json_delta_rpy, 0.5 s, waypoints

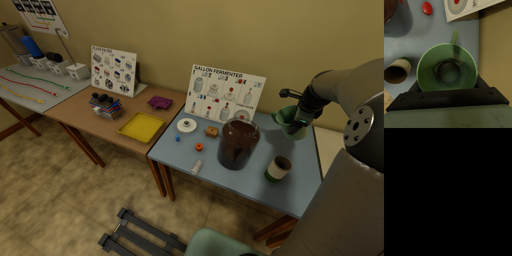R 580 -35 222, 35 -6 -94, 93 -10 35, 90. Base. Camera 7 181 649, 64 27 -72, 39 -92 0

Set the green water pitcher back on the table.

{"arm": {"position": {"x": 21.4, "y": -32.7, "z": -93.0}, "rotation": {"roll": 27.4, "pitch": 13.6, "yaw": 7.8}, "grip": 0.74}}
